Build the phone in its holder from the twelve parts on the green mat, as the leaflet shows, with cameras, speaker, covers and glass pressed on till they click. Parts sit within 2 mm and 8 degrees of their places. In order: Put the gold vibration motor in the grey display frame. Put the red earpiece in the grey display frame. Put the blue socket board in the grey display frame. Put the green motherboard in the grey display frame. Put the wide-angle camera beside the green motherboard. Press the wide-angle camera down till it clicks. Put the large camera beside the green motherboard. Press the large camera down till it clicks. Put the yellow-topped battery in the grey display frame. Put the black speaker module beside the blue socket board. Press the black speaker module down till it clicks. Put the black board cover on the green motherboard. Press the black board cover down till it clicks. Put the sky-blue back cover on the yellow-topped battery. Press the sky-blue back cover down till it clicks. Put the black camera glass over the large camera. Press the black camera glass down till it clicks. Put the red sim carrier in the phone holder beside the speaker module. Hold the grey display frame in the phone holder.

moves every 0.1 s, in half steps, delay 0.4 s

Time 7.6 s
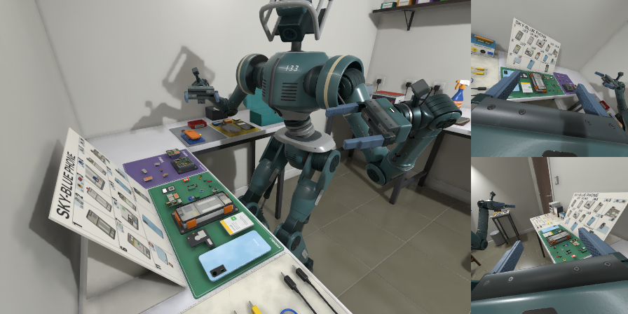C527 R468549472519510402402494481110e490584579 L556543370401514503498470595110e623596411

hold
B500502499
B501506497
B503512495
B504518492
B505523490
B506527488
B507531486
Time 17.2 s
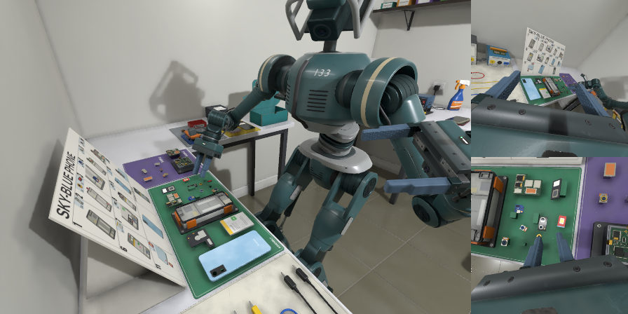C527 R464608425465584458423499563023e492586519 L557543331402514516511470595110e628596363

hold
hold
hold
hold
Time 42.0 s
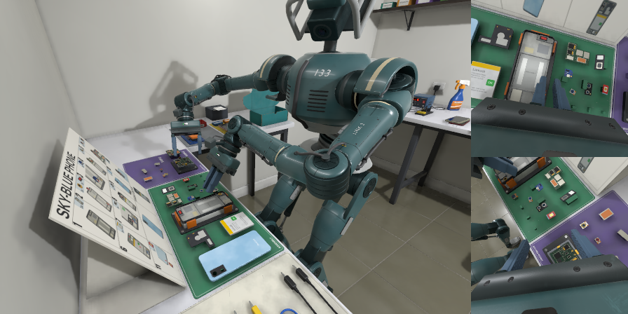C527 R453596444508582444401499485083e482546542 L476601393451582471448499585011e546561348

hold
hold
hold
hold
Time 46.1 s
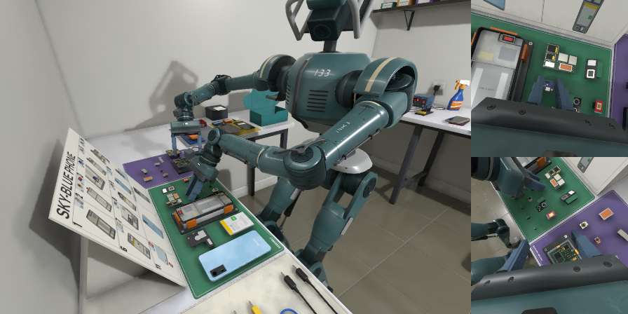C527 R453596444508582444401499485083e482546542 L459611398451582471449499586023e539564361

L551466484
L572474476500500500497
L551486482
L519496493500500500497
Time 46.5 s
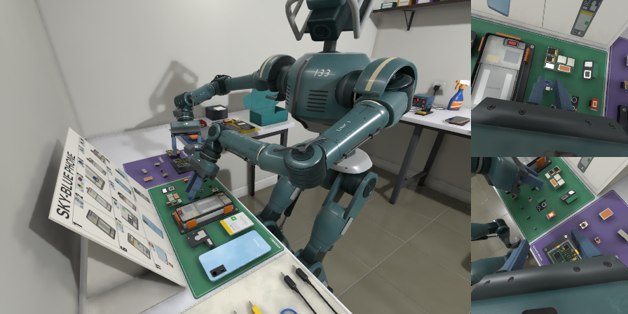C527 R453596444508582444401499485083e482546542 L460607398451582471449499586021e539562359

hold
L498502499500498500497
hold
L499500502500500500497
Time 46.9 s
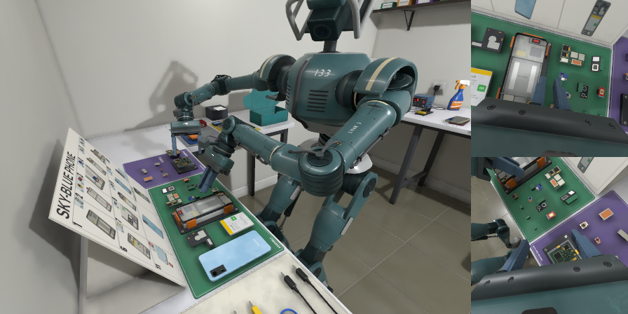C527 R453596444508582444401499485083e482546542 L472601394451582472449499586016e544561351

L500500500
L500500500500500500497
hold
L500500500
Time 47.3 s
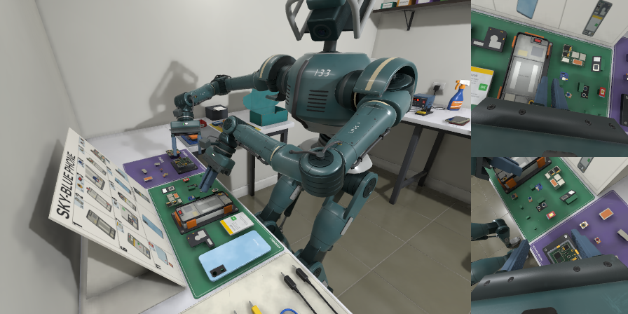C527 R453596444508582444401499485083e482546542 L472601394451582471448499586009e544561351

hold
hold
hold
L489502503500500500530
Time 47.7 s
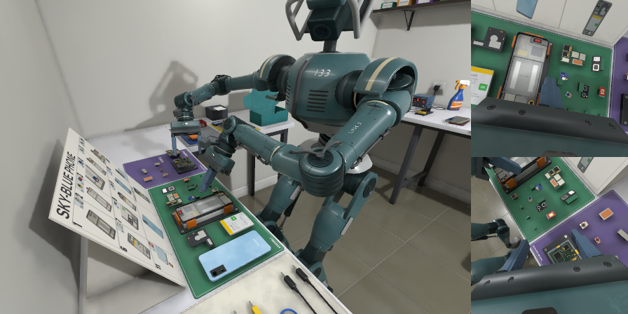C527 R453596444508582444401499485083e482546542 L472601394451582471448499586000e544561351

L477504508
L460508515
L451514517
L456522516
L467524511
L484522506
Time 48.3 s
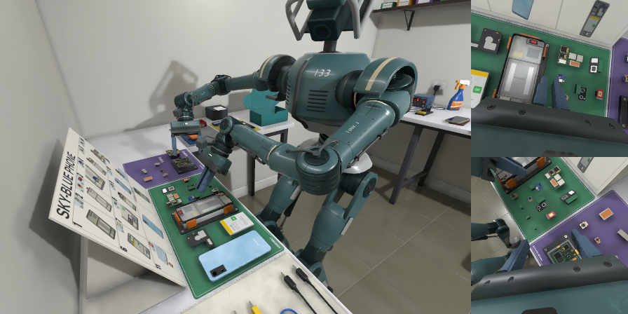C527 R453596444508582444401499485083e482546542 L468602395451582471448499586015e543561352

L495516503
L499508502
hold
hold
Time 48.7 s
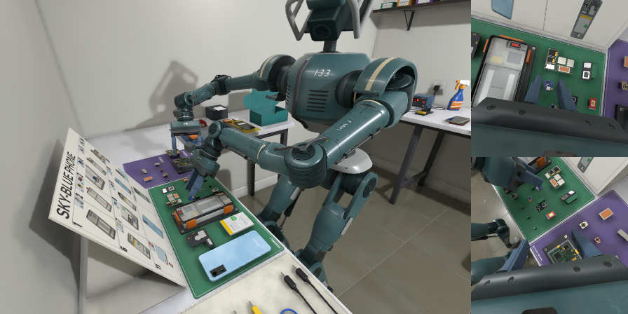C527 R453596444508582444401499485083e482546542 L460606398451582471448499586030e539562359

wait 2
L498506499
L498512499
L500514500
L500512500
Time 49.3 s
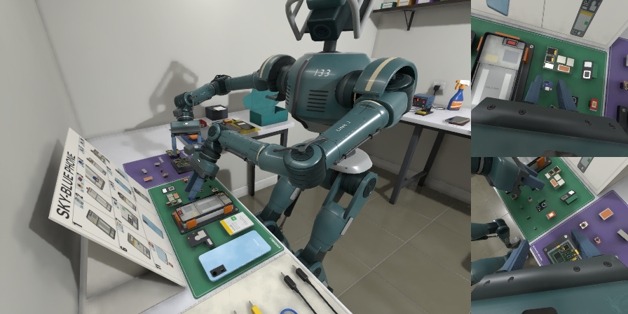C527 R453596444508582444401499485083e482546542 L459608398451582471448499586030e539562360

L500510500
L500506500
hold
L500502500500502500497
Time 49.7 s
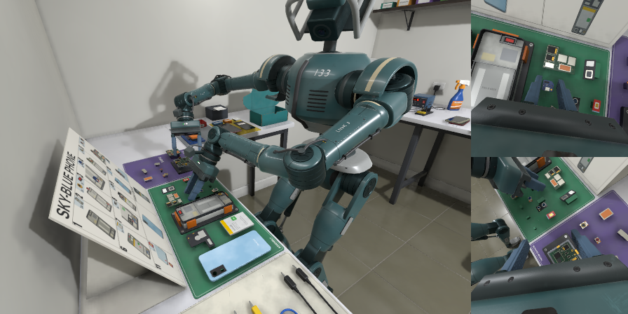C527 R453596444508582444401499485083e482546542 L459610398451582471448499586030e539563361

L500502500500502500496
hold
L499502502500500500497
hold
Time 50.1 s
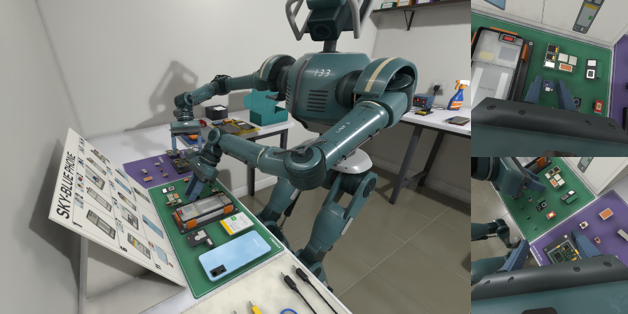C527 R453596444508582444401499485083e482546542 L459611398451582471449499586030e539564361

L499500502500500500497
hold
hold
hold
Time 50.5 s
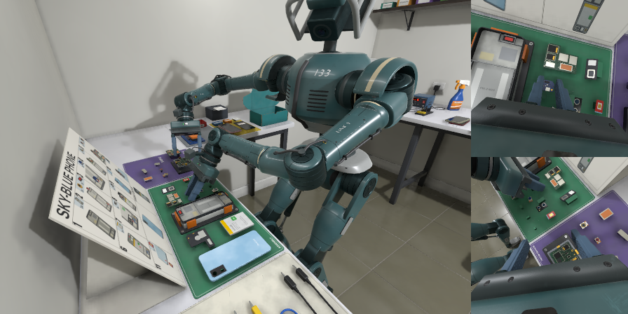C527 R453596444508582444401499485083e482546542 L459611398451582471449499586023e539564361

hold
L500488500
L502474499
L512466495500500500497
L526468489
L551472482500500500497
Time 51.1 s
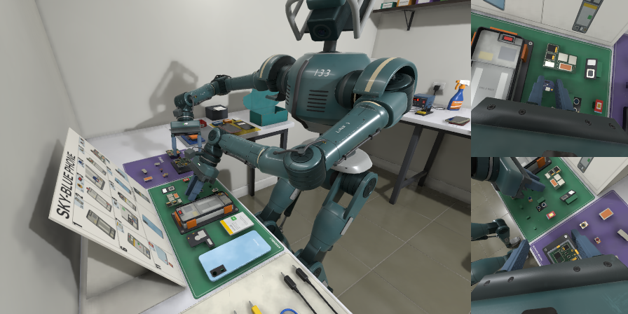C527 R453596444508582444401499485083e482546542 L459611398451582471449499586022e539564361

L551482484
L526494491500500500497
hold
L499502502500500500497
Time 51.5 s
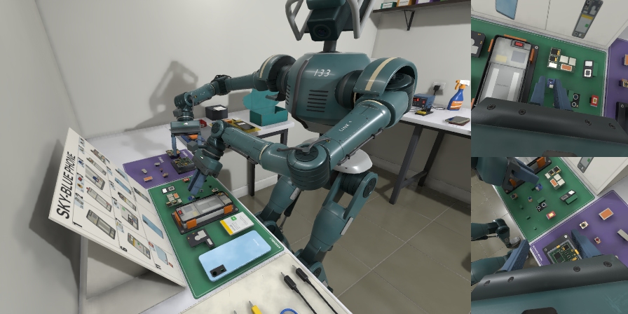C527 R453596444508582444401499485083e482546542 L464604397450582471449499586014e540562358

L499500502
L500500500500500500497
hold
L501500498
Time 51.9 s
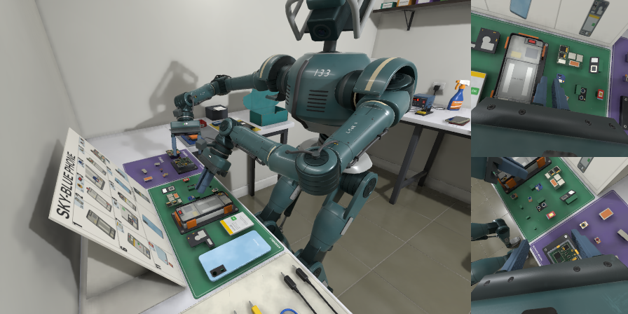C527 R453596444508582444401499485083e482546542 L469603395450582471449499586007e543562353

hold
hold
hold
hold
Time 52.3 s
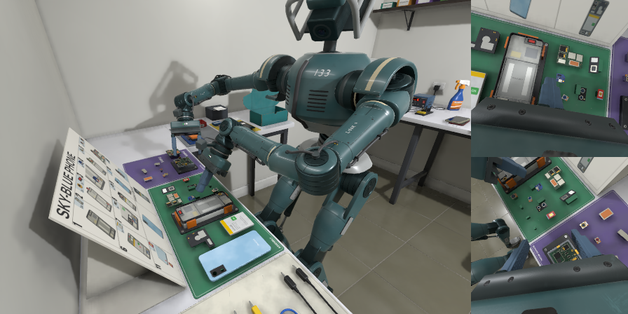C527 R453596444508582444401499485083e482546542 L469603395450582471449499586000e543562353

L495498503504500493529
L486500504510500482500
L472504508517500470500
L463512512522500461500
L464518514522500463500
L473524513519500470500
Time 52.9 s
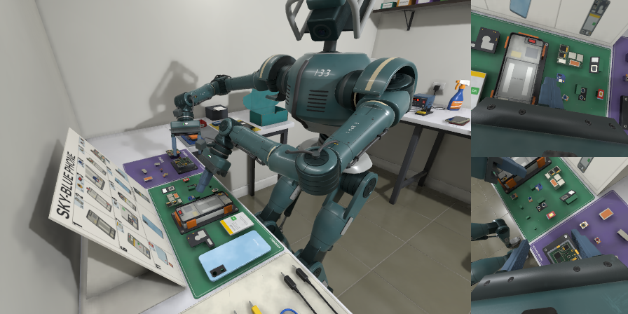C527 R453596444508582444401499485083e482546542 L468603395452583472449499586003e543561353

L485524508514500481500
L493520502507500490500
hold
L500504500
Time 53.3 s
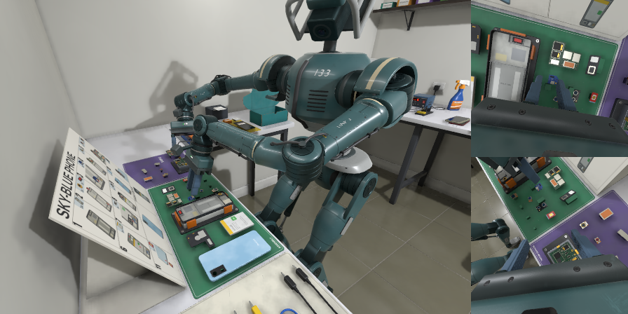C527 R453596444508582444401499485083e482546542 L462605397475596485449500586029e536558362

L500500500500500500500
hold
hold
hold
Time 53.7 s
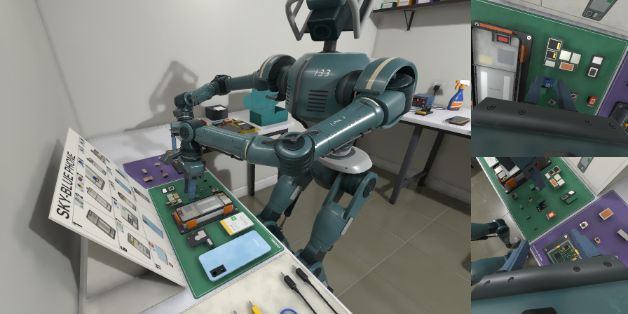C527 R453596444508582444401499485083e482546542 L459609398485599492449499586029e533558367

L500506500
L500512500
L500516500
L500514500
L500510500
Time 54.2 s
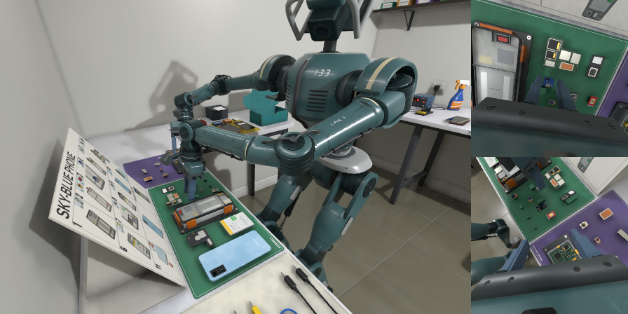C527 R453596444508582444401499485083e482546542 L459609398485599492449499586029e533558367

hold
L500502500
hold
hold
